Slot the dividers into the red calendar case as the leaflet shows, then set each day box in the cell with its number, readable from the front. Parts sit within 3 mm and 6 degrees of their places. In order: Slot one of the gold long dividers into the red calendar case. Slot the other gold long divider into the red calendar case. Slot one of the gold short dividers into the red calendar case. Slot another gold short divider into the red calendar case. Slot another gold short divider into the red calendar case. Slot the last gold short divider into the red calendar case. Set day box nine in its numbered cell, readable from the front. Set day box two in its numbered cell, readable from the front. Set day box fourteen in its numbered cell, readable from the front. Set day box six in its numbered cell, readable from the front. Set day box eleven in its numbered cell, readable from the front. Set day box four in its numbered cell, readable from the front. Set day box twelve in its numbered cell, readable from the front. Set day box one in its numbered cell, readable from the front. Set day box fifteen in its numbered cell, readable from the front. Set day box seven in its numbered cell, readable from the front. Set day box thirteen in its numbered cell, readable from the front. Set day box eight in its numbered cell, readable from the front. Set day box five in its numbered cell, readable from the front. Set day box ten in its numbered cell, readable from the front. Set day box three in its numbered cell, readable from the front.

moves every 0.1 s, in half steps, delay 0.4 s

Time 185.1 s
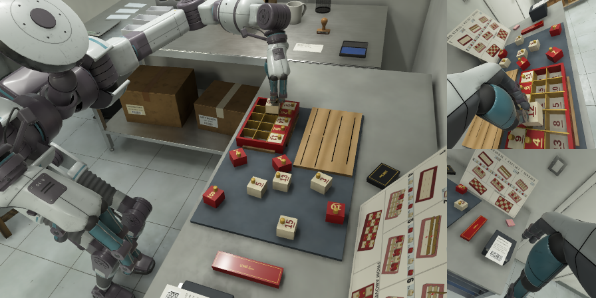C541 R433622337500600500593500463119t521486652i530630654m506630655e318629312 L527668507500600501486499599000t522451653i533432654m509431655e455632618

L499502502497512501500
L500502504493522501500
L501506503495516502500
L502508501t500494498i500503499m500504498
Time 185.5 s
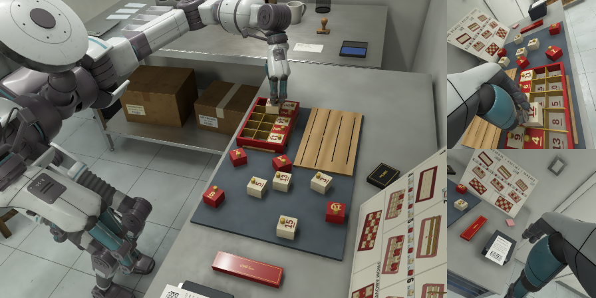C541 R433622337500600500593500463119t521486652i530630654m506630655e318629312 L527668507499600501486499599000t522452653i534433655m509431655e456632617

L500510500t500495498m500503498
L500510500
L499510502m500503499
L500500500t500493498
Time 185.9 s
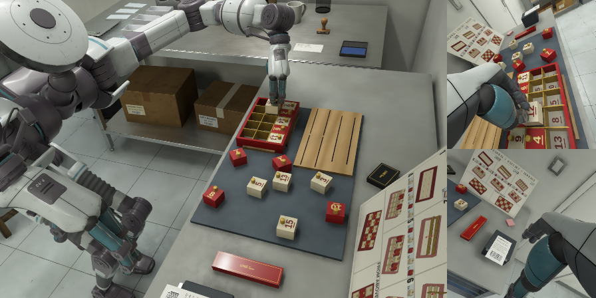C541 R433622337500600500593500463119t521486652i530630654m506630655e318629312 L527668508499600498496502600000t522452653i533432654m509431655e456633617

L500498500
hold
Lm500504498
hold
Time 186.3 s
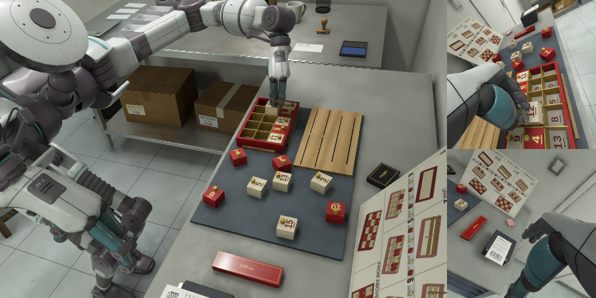C541 R433622337500600500593500463119t521486652i530630654m506630655e318629312 L527670508498600498496502600000t522452653i534433654m509432654e456633617

hold
Lt500495499m500503499
L500496500
L500492500
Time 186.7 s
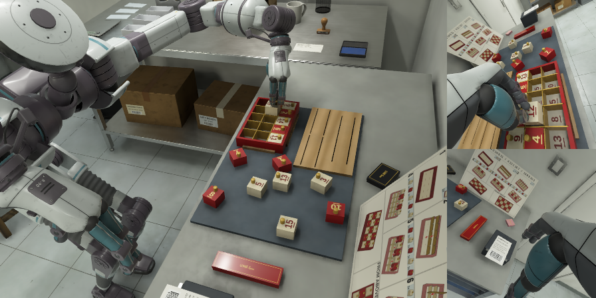C541 R433622337500600500593500463119t521486652i530630654m506630655e318629312 L527670508498600499496501600000t522452653i534433654m509432655e457633617

L498492499505502498500t500494498
L499496497512502494500
L499500497512500494500
L499504497
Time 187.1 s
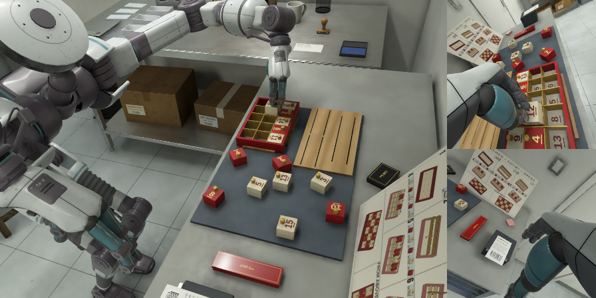C541 R433622337500600500593500463119t521486652i530630654m506630655e318629312 L527669508498600499496501600000t522452653i534433654m509432655e457633617

L500506500
L500510500
L500512500
L500512500
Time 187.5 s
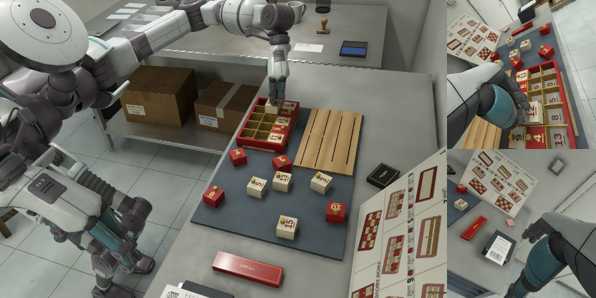C541 R433622337500600500593500463119t521486652i530630654m506630655e318629312 L526669508501600505497495600000t522452653i534433654m509431655e458632616

L500510500
L500512500
L500512500
L500512500
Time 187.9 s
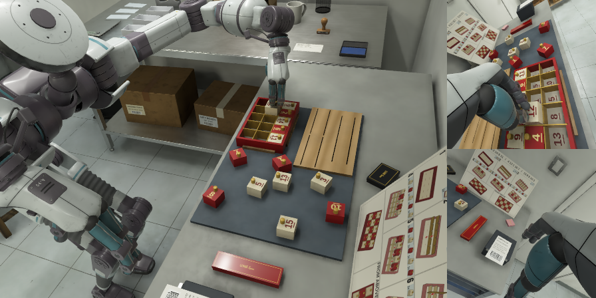C541 R433622337500600500593500463119t521486652i530630654m506630655e318629312 L526670508501600505497495600000t522452653i534433654m509431655e458633616

L500510500
L500510500
L500510500
L500512500
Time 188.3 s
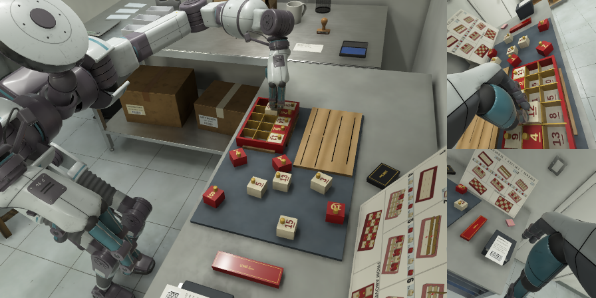C541 R433622337500600500593500463119t521486652i530630654m506630655e318629312 L526673508501600505497495600000t522452653i534433654m509431655e458633616

L500512500
L500512500
L500508500
hold
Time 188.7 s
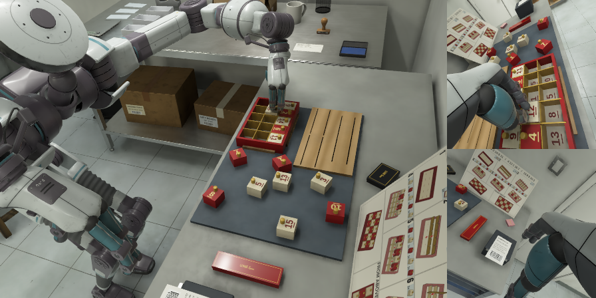C541 R433622337500600500593500463119t521486652i530630654m506630655e318629312 L527675508501600505497495600000t522452653i534433654m509431655e457634616

L500500500t500494498m499504498
Lt500495498i500501500
hold
Li499502500m500503499
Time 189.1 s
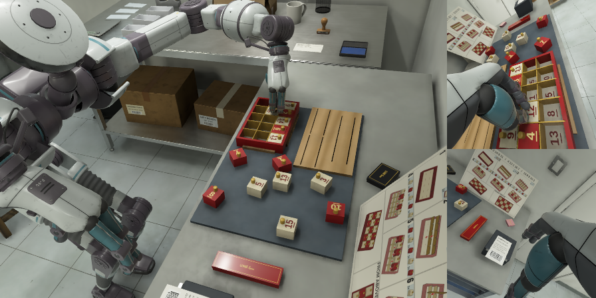C541 R433622337500600500593500463119t521486652i530630654m506630655e318629312 L527677508501600505497495600000t522452653i534433654m509431655e457635616

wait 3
Lt500498499i500499499m500500499
Lt499503500i500495500m500496500
Lt499506501i500491501m500494500
Lt499507500i500492500m500494500
Lt500505500i500494500m500495500
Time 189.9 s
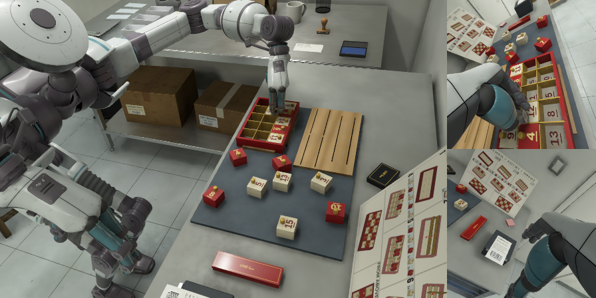C541 R433622337500600500593500463119t521486652i530630654m506630655e318629312 L527677508501600505497495600000t522452653i533433654m509432655e457635616

Lt500502500i500496500
Li500499500m500499500
Lm500501500
L500492500i501500501
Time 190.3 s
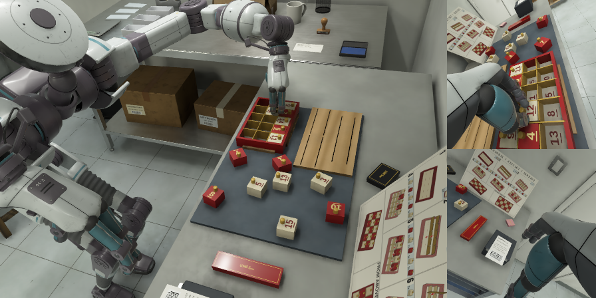C541 R433622337500600500593500463119t521486652i530630654m506630655e318629312 L527677508501600505497495600012t521458653i533426654m509425654e457635616

L501482498
L501468485500502500500
L500462469500504500500i500501500
L499472437500506500500
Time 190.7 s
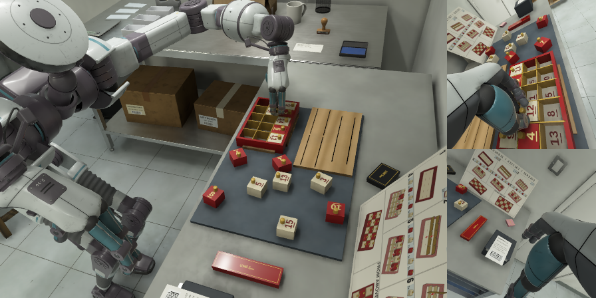C541 R433622337500600500593500463119t521486652i530630654m506630655e318629312 L527677508501600505497495600015t521459653i534424654m509424654e457635616

L499490411499506502500
L498500388499508502500e558490435
L498500379497510501500e561484425
L496500374498510499500e563488415
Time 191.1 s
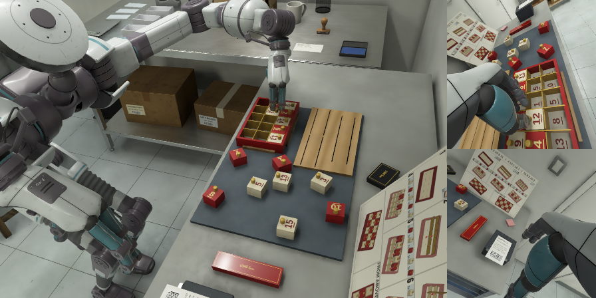C541 R433622337500600500593500463119t521486652i530630654m506630655e318629312 L526670501501600505499495600014t521460653i534424655m509425654e462633612

Re500498500 L496500374498510499500e561494410
L496502374496510500500e555494409
L496502378496510500500e548490410
L495514395497510501500e540500417
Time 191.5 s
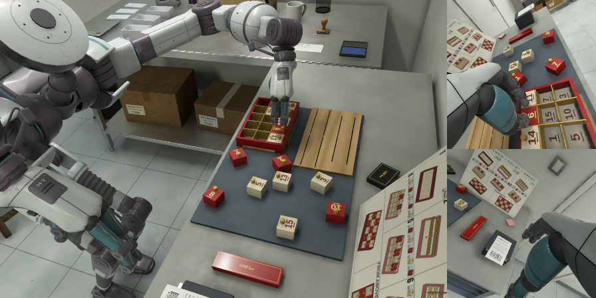C541 R433622337500600500593500463119t521486652i530630654m506630655e318629312 L526670480500600504505496600014t521459653i534425655m509425654e471631600

Re500500500 L498516412498508499500
L499514446498504499500
L500508473
hold
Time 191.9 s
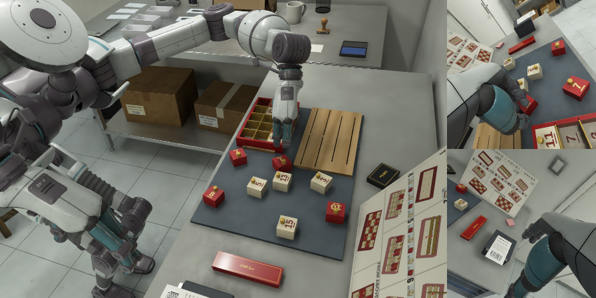C541 R433622337500600500593500463119t521486652i530630654m506630655e318629312 L525670454500600503512497599014t521459653i534425655m509425654e483629581

L498498499498500499500
L499500502
hold
hold
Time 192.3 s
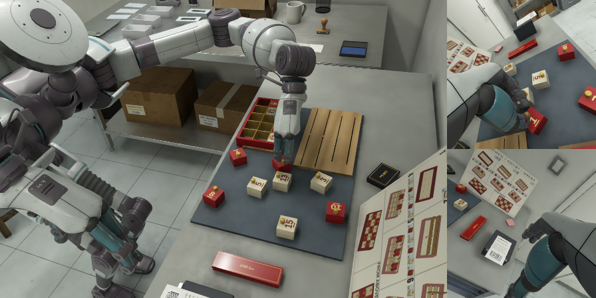C541 R433622337500600500593500463119t521486652i530630654m506630655e318629312 L525672443500600502515498599014t521459653i534425655m509425654e488630570

hold
L500506500
L500514500e500498500
L500522500
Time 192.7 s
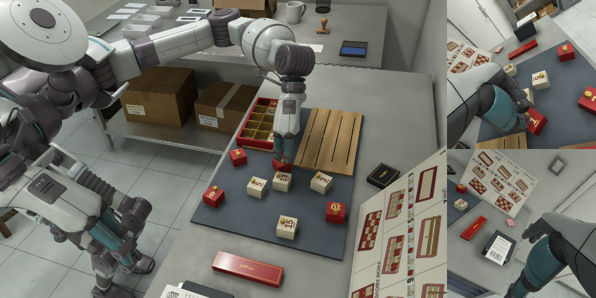C541 R433622337500600500593500463119t521486652i530630654m506630655e318629312 L525672443500600502515498599014t521459653i534425655m509425654e488631570

L502522501
L502520501
L500516500
hold
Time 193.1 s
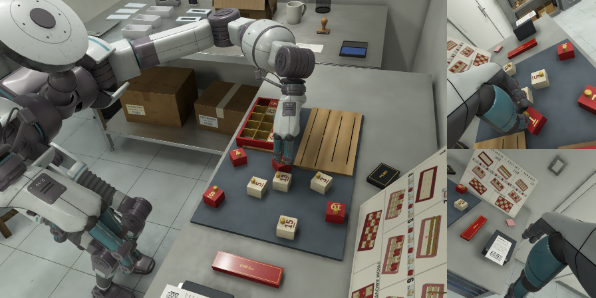C541 R433622337500600500593500463119t521486652i530630654m506630655e318629312 L525674443500600502515498599014t521459653i534425655m509425654e488631570

hold
Lt500498500i500503500m500501500
Lt500495500i500506500m500505500
Li500506500
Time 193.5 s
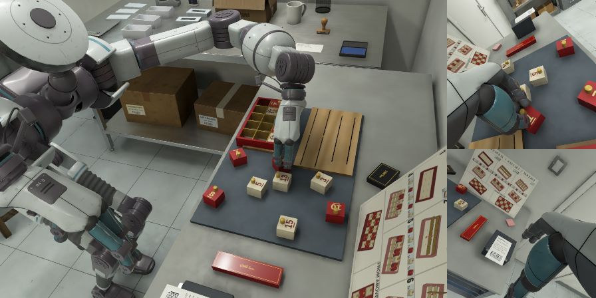C541 R433622337500600500593500463119t521486652i530630654m506630655e318629312 L525678443500600501515499599014t521459653i534425655m509425654e488632570

Lt500495500i500507499m500505500
Lt500500499i500506499m500505500
Lt500501500m500505500
Lt500498500i499500500m500500499
Lt501493499i499500500m500500499
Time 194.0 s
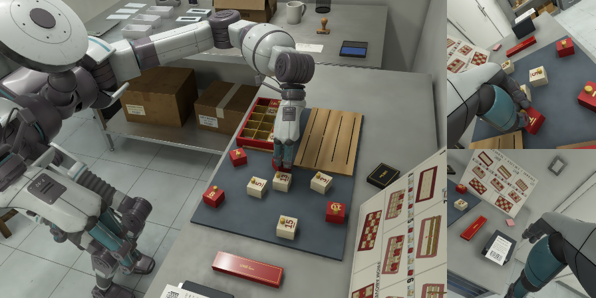C541 R433622337500600500593500463119t521486652i530630654m506630655e318629312 L525678443500600501515499599006t521456653i534429655m509429654e488632570

Lt501490497i499502499m500502498
hold
Li499504499m500504499
hold
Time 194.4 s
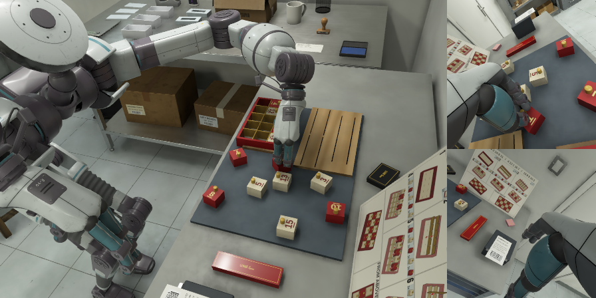C541 R433622337500600500593500463119t521486652i530630654m506630655e318629312 L525678443500600502515498599002t521456653i534435654m509432655e488632570

hold
Lm499504498
hold
hold
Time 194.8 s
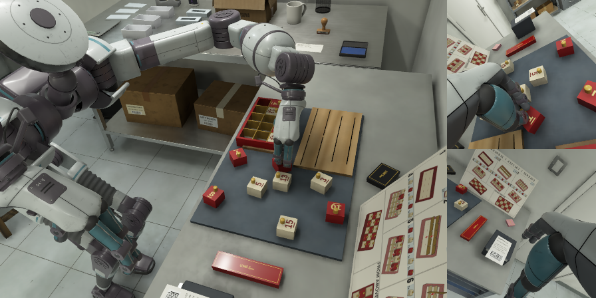C541 R433622337500600500593500463119t521486652i530630654m506630655e318629312 L525678443500600502515498599000t521453653i534434654m509431654e488632570

L502494501
L502484501
L500460500t500494499i500502499m500502499
L498440504500498500500t500495499e496472503
L499436521500490500500e488464521
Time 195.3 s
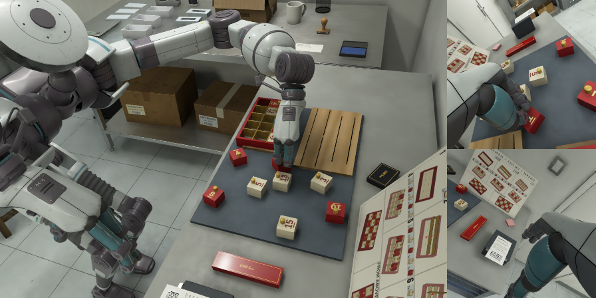C541 R433622337500600500593500463119t521486652i530630654m506630655e318629312 L525678443500600501515499599000t521453653i533435655m508432654e488632570

Re500500500 L496448545500480500500
L495470575500466500500
Re503508499 L494492604500452500500t500494498e444492606
L495496620499444502500e430490622
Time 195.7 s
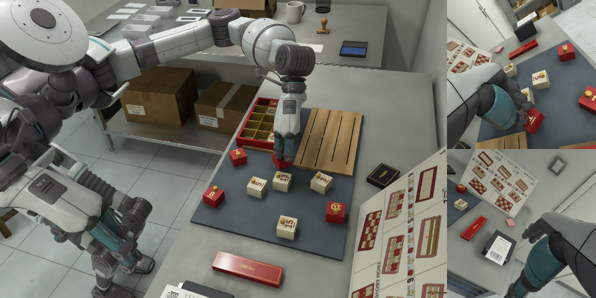C541 R433622337500600500593500463119t521486652i530630654m506630655e318629312 L525671443500600501515499599000t521453653i534435654m508432654e488629570

L492498627499442502500t500493498i499503499m500503499e423500618
L491498624500442500500e418504609
L492502618500444500500m500504498e420510597
L493510601500450500500e430512577
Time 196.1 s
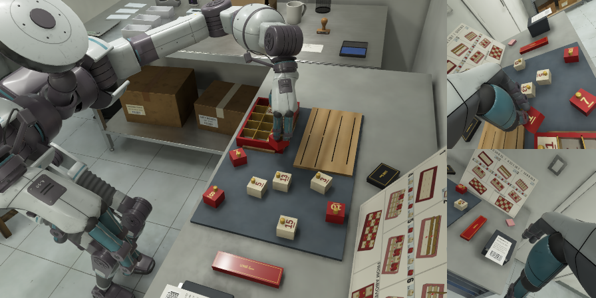C541 R433622337500600501593500463119t521486652i530630654m506630655e318629312 L524664458500600502491498600000t521453653i534435654m509432654e480625586

L497520581502460501500
L499522548502478501500
L500518522502492501500
L499510506
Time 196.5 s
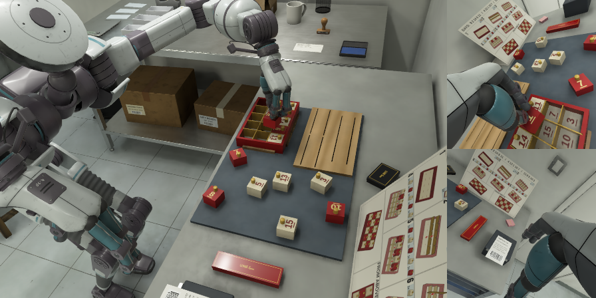C541 R433622337500600500593500463119t521486652i530630654m506630655e318629312 L523663484499600500451500587000t521453653i534435654m509432654e464626609

hold
hold
hold
L500502500500502500500
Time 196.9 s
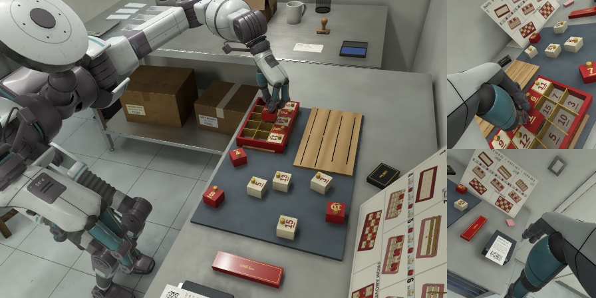C541 R433622337500600500593500463119t521486652i530630654m506630655e318629312 L522668496499600500435499576000t521453653i534435654m509432654e455629618

L500504500500506500500
L500506500499506502500
L500508500
L499510502
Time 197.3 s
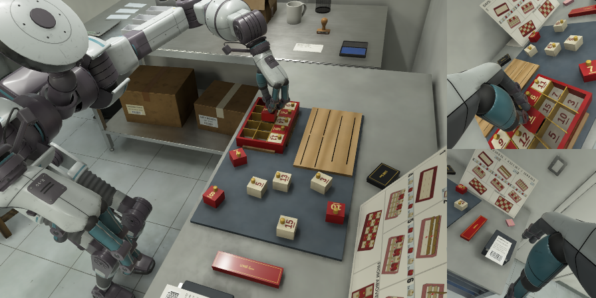C541 R433622337500600500593500463119t521486652i530630654m506630655e318629312 L522668496499600500435499576000t521453653i534435654m509432654e455629618

L499510502
L500510500
L501512498
L500512500
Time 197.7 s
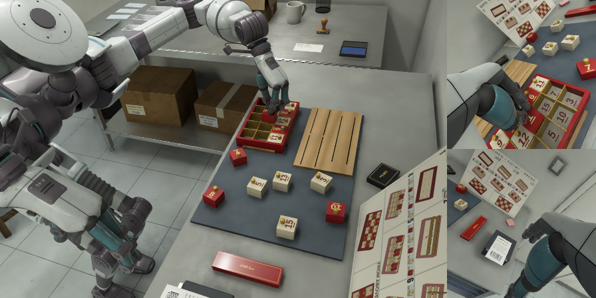C541 R433622337500600500593500463119t521486652i530630654m506630655e318629312 L522669496498600500438499578000t521453653i534435654m509432654e455629618

L500510500
L500510500
L500510500
L500510500
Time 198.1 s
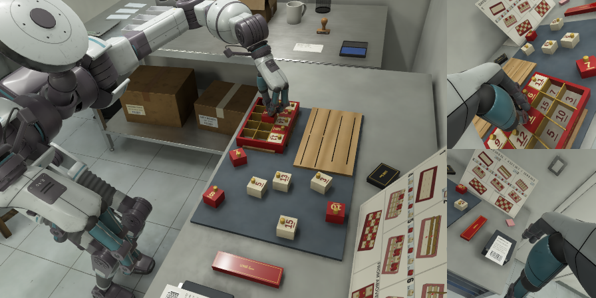C541 R433622337500600500593500463119t521486652i530630654m506630655e318629312 L522672496498600500437499578000t521453653i534435654m509432654e455630618

L500510500
L500512500
L500512500
L500510500
